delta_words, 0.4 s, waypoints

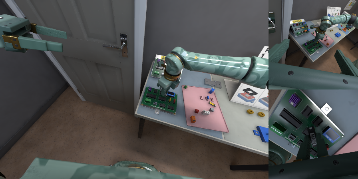R 165 445 326, 1 100 -1, 79 0 62, 15. L -212 141 288, 88 37 30, 37 -16 -91, 110. Base. Camera 515, 0 79 61, 100 0 0

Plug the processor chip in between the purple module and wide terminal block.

R left 59 down 3 away 7 ccw 31 close 15 L near 1 tipaway 0 B500500500
